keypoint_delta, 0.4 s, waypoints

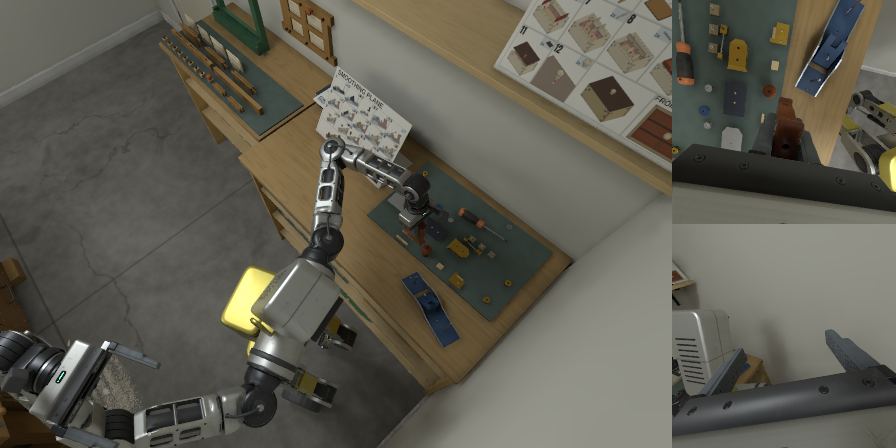R -368 638 31, 92 24 -31, -30 -7 -95, 110. L 186 1111 551, 13 98 -15, -76 0 -65, 24. Base. Camera 1321, -6 88 46, 100 7 0

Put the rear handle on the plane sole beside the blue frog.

R500500500 L536500354499500504491500486 B500500500
